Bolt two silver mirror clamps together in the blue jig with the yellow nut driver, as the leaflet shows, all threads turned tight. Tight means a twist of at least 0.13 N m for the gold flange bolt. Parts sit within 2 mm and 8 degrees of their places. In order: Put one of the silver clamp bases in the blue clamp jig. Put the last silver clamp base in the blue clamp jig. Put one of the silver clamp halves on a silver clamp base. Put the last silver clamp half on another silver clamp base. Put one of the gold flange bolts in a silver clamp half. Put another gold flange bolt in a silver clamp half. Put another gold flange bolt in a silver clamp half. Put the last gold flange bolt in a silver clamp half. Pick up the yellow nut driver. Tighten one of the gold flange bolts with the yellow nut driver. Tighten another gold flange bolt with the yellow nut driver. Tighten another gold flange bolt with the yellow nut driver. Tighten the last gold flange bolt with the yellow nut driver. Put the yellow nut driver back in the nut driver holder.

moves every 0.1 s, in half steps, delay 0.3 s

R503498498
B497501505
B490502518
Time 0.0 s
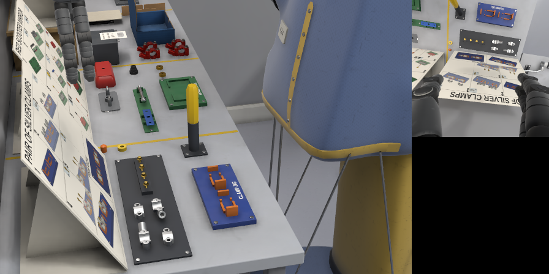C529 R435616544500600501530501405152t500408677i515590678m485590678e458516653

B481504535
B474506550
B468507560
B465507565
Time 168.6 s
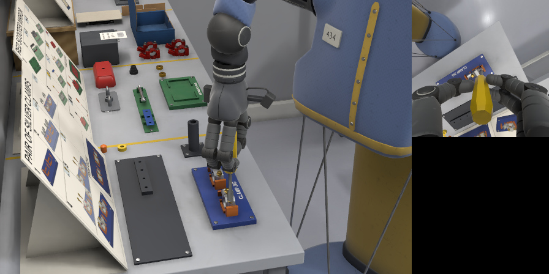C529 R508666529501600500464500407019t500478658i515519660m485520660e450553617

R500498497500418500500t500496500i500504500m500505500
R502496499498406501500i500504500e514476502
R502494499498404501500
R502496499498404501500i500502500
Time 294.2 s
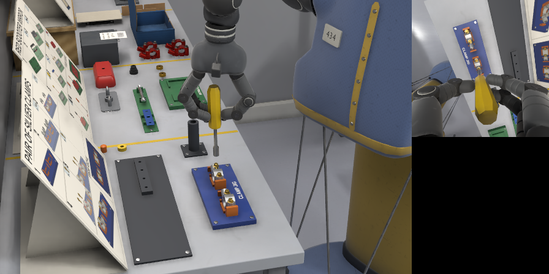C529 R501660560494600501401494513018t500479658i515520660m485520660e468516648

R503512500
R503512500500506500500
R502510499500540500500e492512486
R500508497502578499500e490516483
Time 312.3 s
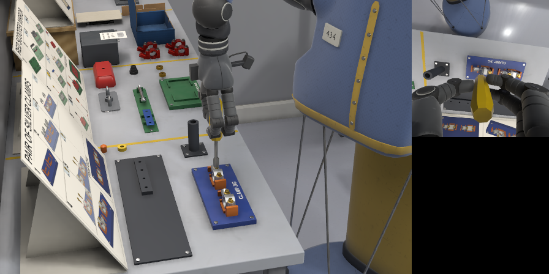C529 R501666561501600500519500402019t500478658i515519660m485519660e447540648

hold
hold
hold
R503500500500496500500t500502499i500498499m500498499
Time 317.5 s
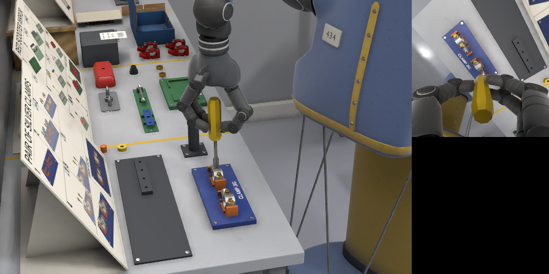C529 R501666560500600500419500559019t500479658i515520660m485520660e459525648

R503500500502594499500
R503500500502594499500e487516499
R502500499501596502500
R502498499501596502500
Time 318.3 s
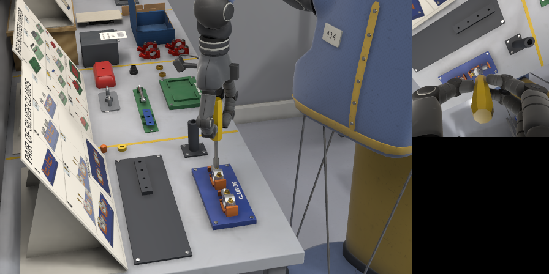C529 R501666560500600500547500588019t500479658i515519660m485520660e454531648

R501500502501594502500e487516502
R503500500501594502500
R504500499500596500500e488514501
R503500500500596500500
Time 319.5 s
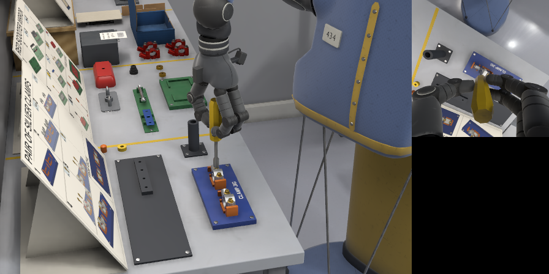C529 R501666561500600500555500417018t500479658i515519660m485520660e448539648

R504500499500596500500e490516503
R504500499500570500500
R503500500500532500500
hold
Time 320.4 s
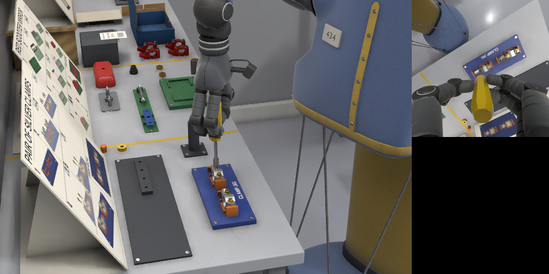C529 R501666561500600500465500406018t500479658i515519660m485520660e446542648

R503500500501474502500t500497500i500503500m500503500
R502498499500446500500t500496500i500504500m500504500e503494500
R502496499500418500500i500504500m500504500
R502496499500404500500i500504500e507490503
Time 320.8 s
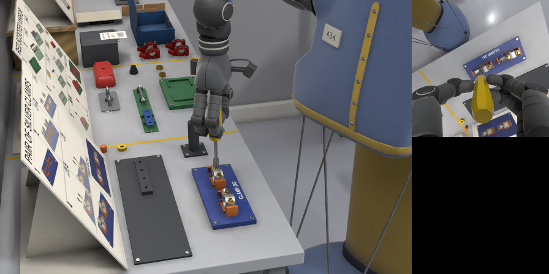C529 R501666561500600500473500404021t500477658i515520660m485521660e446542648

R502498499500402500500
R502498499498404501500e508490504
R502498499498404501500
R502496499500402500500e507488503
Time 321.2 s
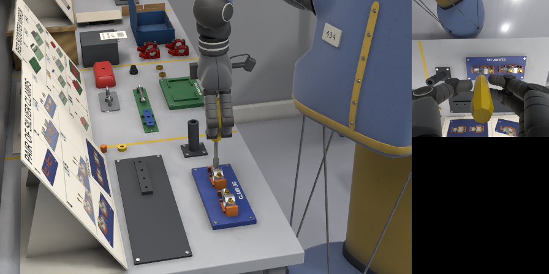C529 R501666561500600500523500403028t500474658i515524660m485525660e447540648

R502496499500402500500
R502498499500404500500e507488503
R502498499500404500500
R503496498498404501500e507490503
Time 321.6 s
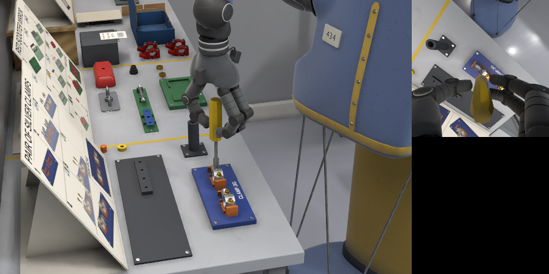C529 R500666561500600500587500451030t500474658i515526660m485525660e450537648

R503498498498404501500
R504498499498402501500e508488501
R504498499500402500500
R504498499500404500500e508490501
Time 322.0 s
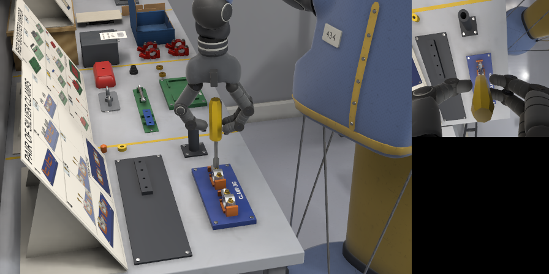C529 R500666560500600500599500512030t500474658i515526660m485525660e451535648

R503498498498404501500
R502496499498404501500e508488504
R503496500500404500500
R504498499500402500500e508490501
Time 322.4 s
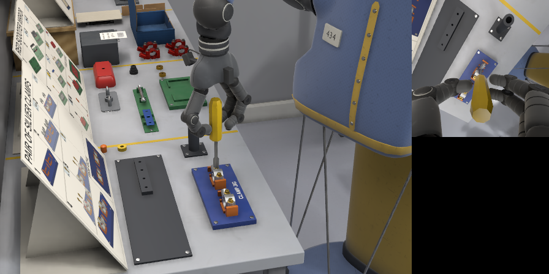C529 R501666560500600500560500580030t500474658i515526660m485525660e454531648

R504500499498402501500
R504498499498404501500e508490504
R504496499500404500500
R503496500500404500500e510488503
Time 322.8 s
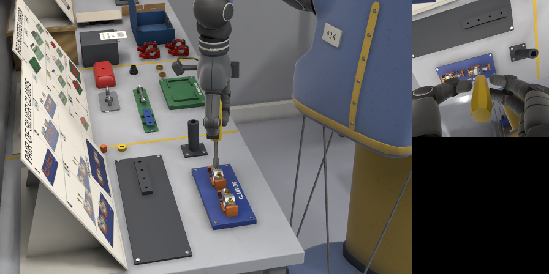C529 R501666560500600500491500600030t500474658i515526660m485525660e456528647

R503498500500404500500
R504498502500402500500e510488503
R503498500498402501500
R503498500497404500500e508488504
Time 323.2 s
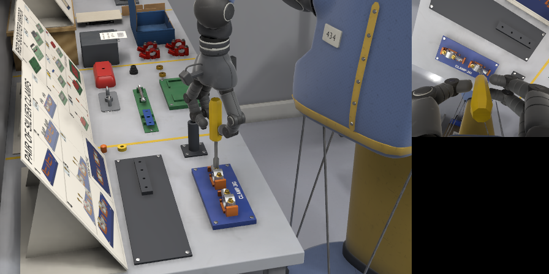C529 R501666560500600500427500569030t500474658i515526660m485525660e459526647

R503498500499404498500
R503498500500404500500t500506501i500495500m500495500
R503498500498402501500e513490501
R503496500498406501500i500495500m500495500
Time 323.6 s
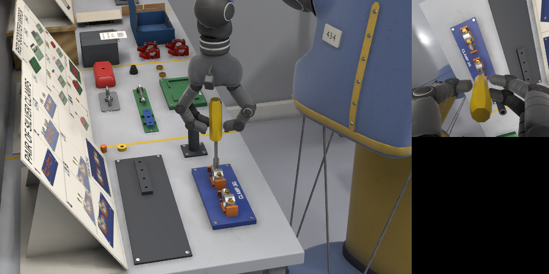C529 R501666561500600500400500503030t500474658i515526660m485525660e462522648

R503496500500438500500t500500499i500499500m500499500
R503500500i500499499m500499499
R503500500500512500500t500501498i500498499m500498499
R503498500500534500500t500503498i500497498m500497498
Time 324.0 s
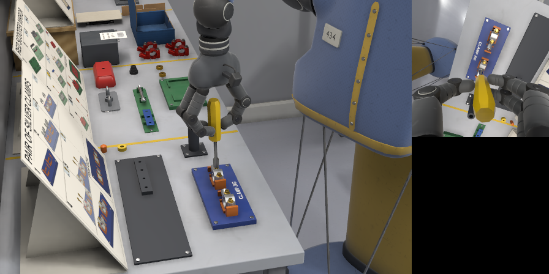C529 R501666561500600500417500444021t500479659i515522660m485522660e464520648

R503498500501560502500e493508500
R503498498501582502500t500504499i500497499m500497499
R503498498500594500500t500504499e486514501
R503498498500596500500
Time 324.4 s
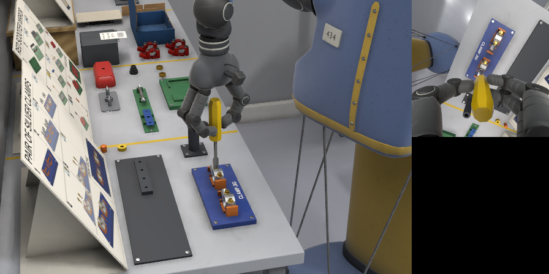C529 R501666561501600500417500445020t500478658i515521660m485521660e463521648

R502498499502596499500i500496499m500496499e484516502
R502498499502596499500
R503498498500596500500e486516501
R503498498500596500500
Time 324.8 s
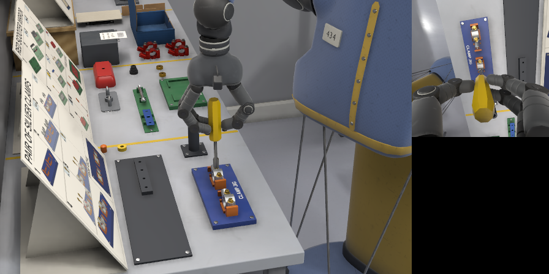C529 R501666560500600500401500516019t500479658i515520660m485520660e460524648

R502498499501596502500e487514499
R502500499501596502500
R503498498500596500500e486516501
R502498499502596499500
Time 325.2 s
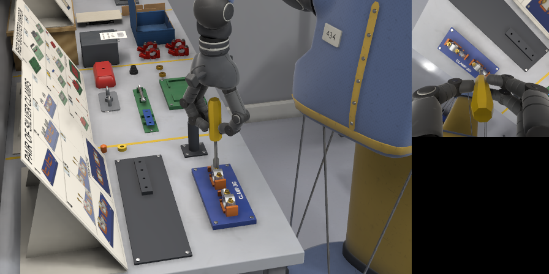C529 R501666560500600500437500577019t500479658i515520660m485520660e458527648

R501500502502596499500e487514502
R503498500500596500500
R503498500500596500500e488516504
R500500500500596500500
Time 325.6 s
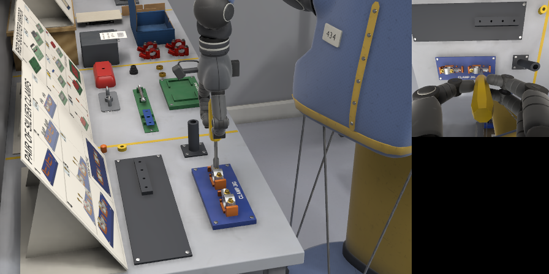C529 R501666560500600500494500600019t500479658i515520660m485520660e456529647

R500498500500596500500e487516502
R503498500502596499500
R503500500503596500500e489514498
R503500500501596502500
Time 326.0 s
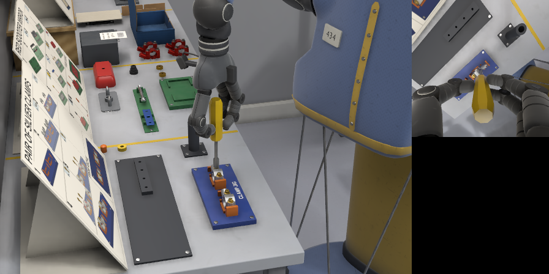C529 R501666560500600500561500579019t500479658i515520660m485520660e453532648

R503498500501594502500e488514501
R503498500500594500500
R503500500500596500500e488514504
R504500502502596499500
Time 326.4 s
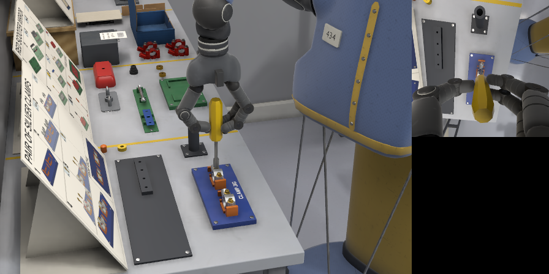C529 R500666560500600500598500519019t500479658i515520660m485520660e451535648

R504498502502596499500e490514503
R503498500500596500500
R503498500501596502500e490514500
R504498499503596500500
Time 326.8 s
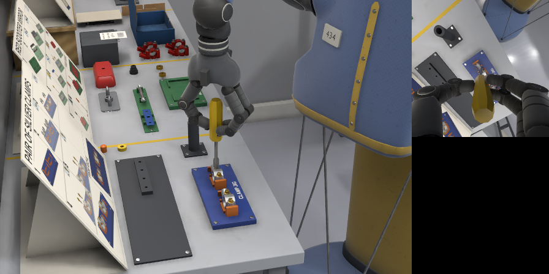C529 R501666561500600500587500450018t500479658i515520660m485520660e449537648

R504500499502596499500e490514500
R503500500500596500500
R503498500500596500500e490516503
R504500499500572500500
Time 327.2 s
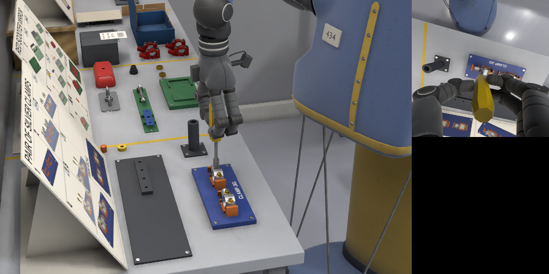C529 R501666561500600500524500403018t500479658i515520660m485520660e447540648

R504500499500532500500
hold
hold
R503498500501496502500t500502500i500497499m500497499
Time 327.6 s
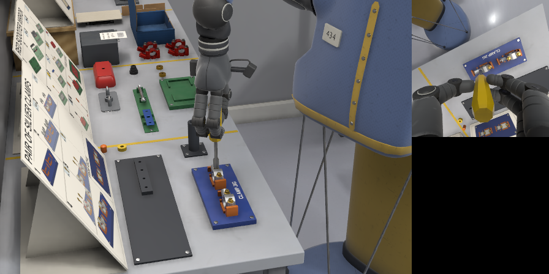C529 R501666561500600500468500405018t500479658i515520660m485520660e445542648

R503498500501492502500t500501500i500499500m500499500
R502500499500484500500t500499500i500501500m500501500
R502500499500474500500t500498500i500502500m500503500
R502498499500446500500t500496500i500504500m500504500e502496506
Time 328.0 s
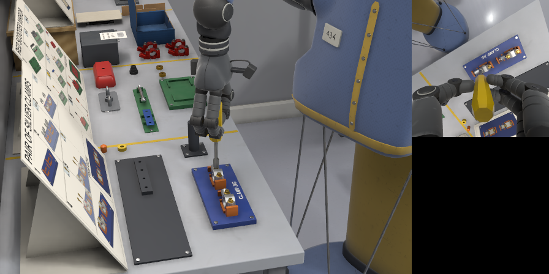C529 R501666561500600500467500406019t500479658i515520660m485520660e446542647

R502498499497420500500t500496500i500504500m500504500
R502496499496406501500m500503500e501494514
R502496499494404499500t500498500i500502500
R502498499496404498500e498496514
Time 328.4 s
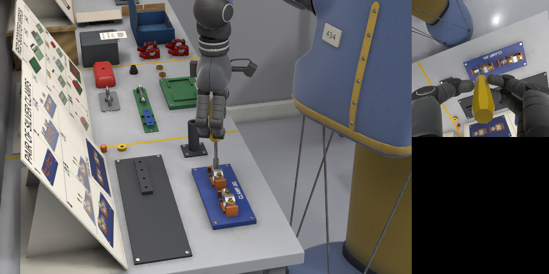C529 R501667561500600500497500400024t500476659i515523660m485523660e446542648

R502500499496406498500
R503498498496408498500e500496510
R502496499496408498500
R502496499498408497500
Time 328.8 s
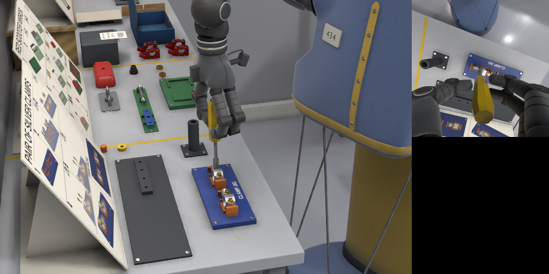C529 R501666561503600498563497423029t500474658i515525660m485525660e446540651

R502498499499408498500e506494498
R503498498500406500500
R503496498498404501500e517482485
R503498498500404500500
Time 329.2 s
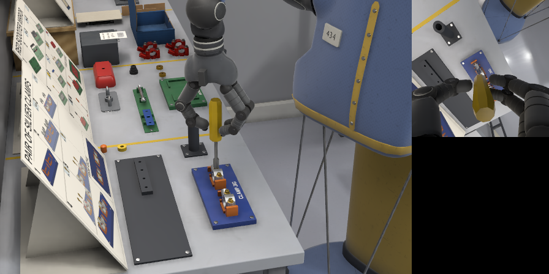C529 R501666561506600499596494472029t500473658i515525660m485525660e446540652

R504498499500404500500e518480484
R504498499498404501500
R504496499498404501500e523476484
R502498499500404500500
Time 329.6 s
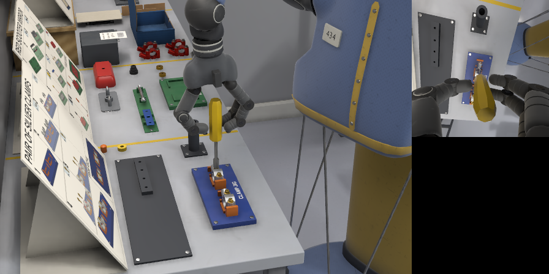C529 R501666560506600503591494542029t500473658i515525660m485525660e450536648

R503498498500404500500e524478485
R504498499498402501500
R504496499498400501500e523476491
R503496500498400501500
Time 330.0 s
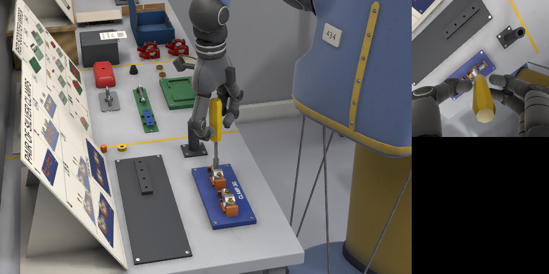C529 R501666560502600506532493594029t500473658i515525660m485525660e457529644

R504498499498400501500e521480495
R504500502500400500500
R504498502500400500500e517482503
R503496500498400501500
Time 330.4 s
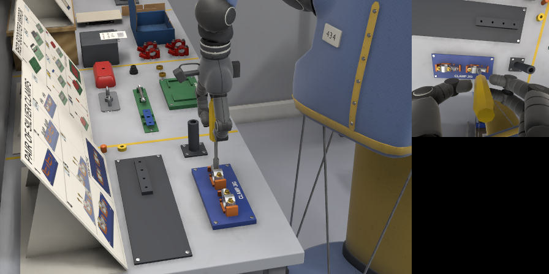C529 R501666560497600506460494591029t500473658i515525660m485525660e462524642

R504496499498400501500
R503498500500402500500e507490513
R502498503500402500500
R504498502498404501500e502492516
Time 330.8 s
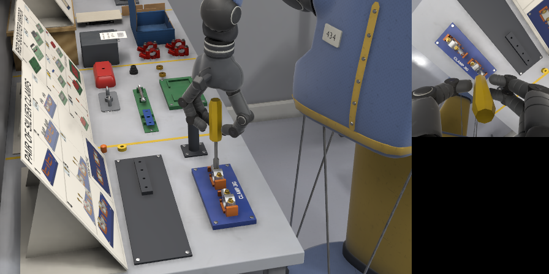C529 R501666560494600502408494539029t500473658i515525660m485525660e465520643

R503498500498404501500
R502498499500410500500t500505500i500496500m500496500e497498517
R501498502500444500500t500511500i500489500m500489500
R503496500500480500500t500505498i500496498m500496498
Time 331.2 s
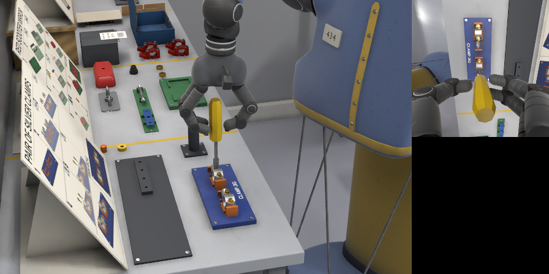C529 R501666561494600498405493468029t500473658i515525660m485525660e467518646

Rt500498500i500498500m500500499
Rt500503497i500496498m500495497
Rt500511494i500490496m500489496
Rt500518490i500485492m500484493
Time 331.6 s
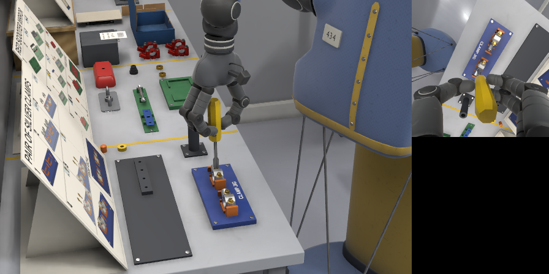C529 R501666561495600496422494438018t500479659i515519660m485520661e467518647

Rt500517490
Rt500518490i500485492m500484493
R503500500
R503502500
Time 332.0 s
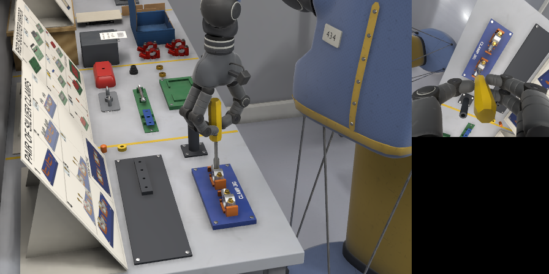C529 R501666561495600496422494438017t500479658i515518659m485519659e467518647

hold
hold
R503502498500540500500e494506492
R503502498500578500500
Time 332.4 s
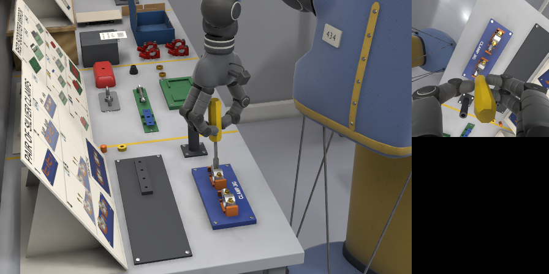C529 R501666561495600496422493438017t500479658i515518660m485520660e467518647

R503502498502596499500e494510485
R502502499502600499500
R503502498500600500500e488514487
R503502498500600500500
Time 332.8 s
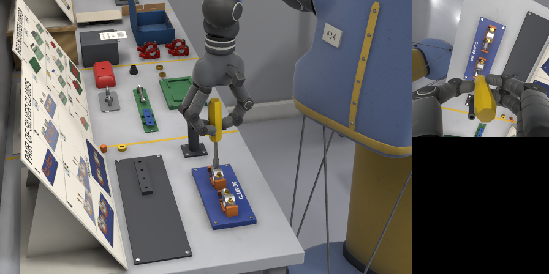C529 R501666560494600498405493470017t500479658i515518660m485520660e467519645

R503502498502600499500e483518490
R502502499502600499500
R503502498500600500500e479522498
R503502498500600500500
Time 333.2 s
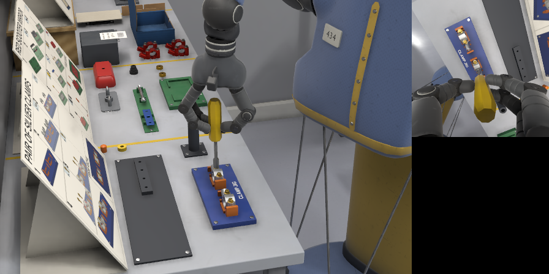C529 R501666560494600502410494543017t500479658i515518659m485520660e465521642

R502502499500600500500e474524504
R502502499500600500500
R502502499500600500500e469528512
R502502499500600500500
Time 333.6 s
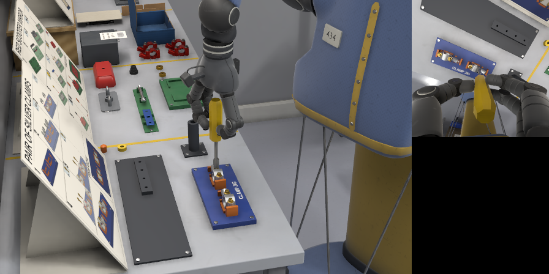C529 R501666560497600506454493588017t500479658i515518659m485519660e462524642

R502502499500600500500e468530518
R500502500499600498500
R500502500500598500500e469530522
R502502499500598500500
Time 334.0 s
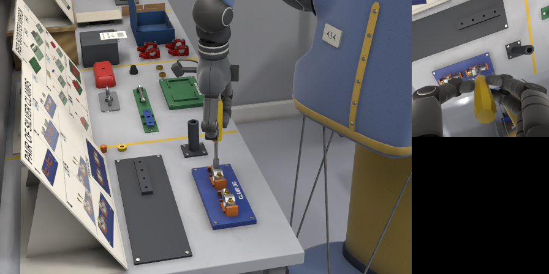C529 R501666560502600506534494594017t500479658i515518659m485519660e456530644

R503502500500596500500e474526519
R503502500502596499500
R503502500500596500500e478522518
R501502502500596500500
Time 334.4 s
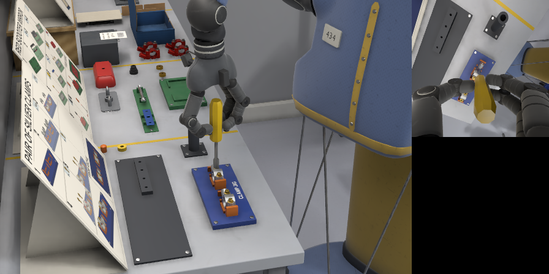C529 R501666560505600503583494555017t500479658i515518659m485519660e451535647

R504502502500596500500e485520516
R503502500500572500500i500484491
R502502499500534500500
hold
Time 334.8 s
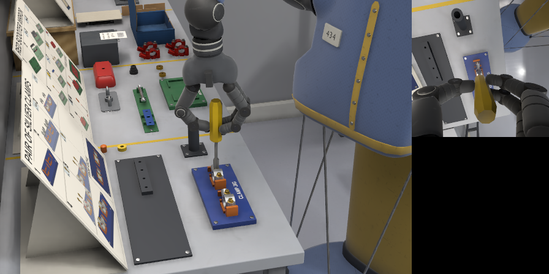C529 R501666560506600499599494488017t500479658i515518660m485519660e447539651

hold
R503502500501506502500
R503502500503538500500
R503502500502572499500e490512507
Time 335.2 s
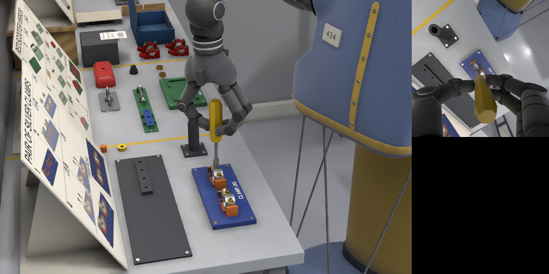C529 R501666560506600497590493457017t500479658i515518660m485519660e446540653

R504502502500590500500
R504502502500594500500e492512503
R506502501502594499500
R504502499503594500500e496508491
